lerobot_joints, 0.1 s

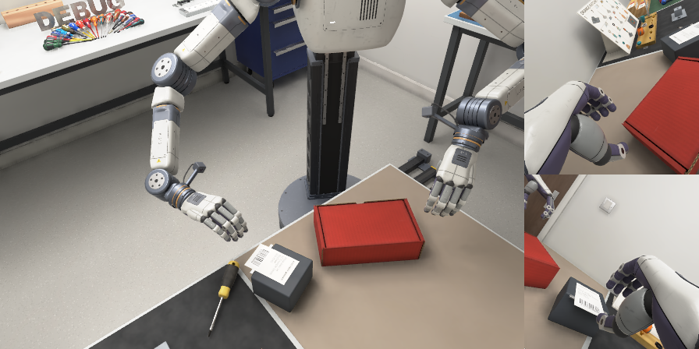R joints 18 55 -37 64 -15 55 64, 549 -353 126, 43 58 -69, 45 52 72, 39, tips 15 19 124, 21 74 125, 4 74 125, -13 75 121, -28 77 109. L joints 44 49 -68 108 38 -39 39, 539 115 159, 9 -24 -97, -87 46 -20, 50, tips 15 -14 124, 21 -80 126, 4 -80 125, -13 -79 122, -27 -82 109. Torso joints 716. Base. Camera 1159 -273 864, -74 -1 -68, 6 100 -7
{"right_j1.pos": 17.8, "right_j2.pos": 55.0, "right_j3.pos": -37.3, "right_j4.pos": 64.1, "right_j5.pos": -15.4, "right_j6.pos": 55.1, "right_j7.pos": 64.5, "right_grip.pos": 41, "right_thumb_x.pos": 14.6, "right_thumb_y.pos": 19.5, "right_thumb_z.pos": 124.5, "right_index_x.pos": 20.8, "right_index_y.pos": 74.0, "right_index_z.pos": 125.0, "right_middle_x.pos": 4.1, "right_middle_y.pos": 73.9, "right_middle_z.pos": 124.9, "right_ring_x.pos": -12.7, "right_ring_y.pos": 75.1, "right_ring_z.pos": 121.4, "right_little_x.pos": -27.7, "right_little_y.pos": 77.4, "right_little_z.pos": 109.4, "left_j1.pos": 44.3, "left_j2.pos": 49.4, "left_j3.pos": -68.2, "left_j4.pos": 108.3, "left_j5.pos": 38.5, "left_j6.pos": -38.8, "left_j7.pos": 39.3, "left_grip.pos": 52, "left_thumb_x.pos": 14.8, "left_thumb_y.pos": -14.2, "left_thumb_z.pos": 124.5, "left_index_x.pos": 20.9, "left_index_y.pos": -79.5, "left_index_z.pos": 125.7, "left_middle_x.pos": 4.1, "left_middle_y.pos": -79.6, "left_middle_z.pos": 125.2, "left_ring_x.pos": -12.6, "left_ring_y.pos": -79.4, "left_ring_z.pos": 121.6, "left_little_x.pos": -27.3, "left_little_y.pos": -81.7, "left_little_z.pos": 108.9, "t1.pos": 715.8, "forward.pos": 0.0, "left.pos": 0.0, "turn_left.pos": 0.0}

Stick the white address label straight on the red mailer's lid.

{"right_j1.pos": 21.1, "right_j2.pos": 51.6, "right_j3.pos": -37.8, "right_j4.pos": 56.3, "right_j5.pos": -16.8, "right_j6.pos": 62.5, "right_j7.pos": 61.8, "right_grip.pos": 42, "right_thumb_x.pos": 14.7, "right_thumb_y.pos": 19.2, "right_thumb_z.pos": 124.5, "right_index_x.pos": 20.8, "right_index_y.pos": 74.2, "right_index_z.pos": 125.0, "right_middle_x.pos": 4.1, "right_middle_y.pos": 73.3, "right_middle_z.pos": 124.7, "right_ring_x.pos": -12.7, "right_ring_y.pos": 74.9, "right_ring_z.pos": 121.3, "right_little_x.pos": -27.7, "right_little_y.pos": 77.2, "right_little_z.pos": 109.4, "left_j1.pos": 45.5, "left_j2.pos": 51.9, "left_j3.pos": -69.9, "left_j4.pos": 109.3, "left_j5.pos": 42.2, "left_j6.pos": -35.9, "left_j7.pos": 34.0, "left_grip.pos": 53, "left_thumb_x.pos": 15.0, "left_thumb_y.pos": -14.3, "left_thumb_z.pos": 124.5, "left_index_x.pos": 20.9, "left_index_y.pos": -79.7, "left_index_z.pos": 125.7, "left_middle_x.pos": 4.2, "left_middle_y.pos": -79.6, "left_middle_z.pos": 125.2, "left_ring_x.pos": -12.5, "left_ring_y.pos": -79.6, "left_ring_z.pos": 121.6, "left_little_x.pos": -27.3, "left_little_y.pos": -81.9, "left_little_z.pos": 108.9, "t1.pos": 715.9, "forward.pos": 0.0, "left.pos": -0.1, "turn_left.pos": 0.0}
